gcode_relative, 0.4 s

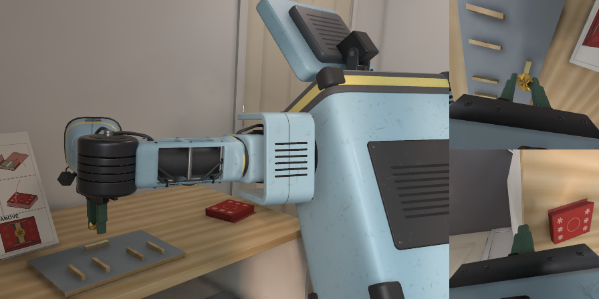R 540 1 64, -14 20 -97, -56 79 24, 0. L 304 571 69, 0 0 -100, 92 40 0, 30. Base. Camera -724 651 450, 92 -35 -18, -35 -94 4

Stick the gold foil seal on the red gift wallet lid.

T1 G91 G1 X0.0 Y0.0 Z0.0 A0.0 B0.0 C0.0 S0.4
T2 G91 G1 X26.4 Y-55.4 Z1.5 A0.0 B-0.1 C1.7 S29.9
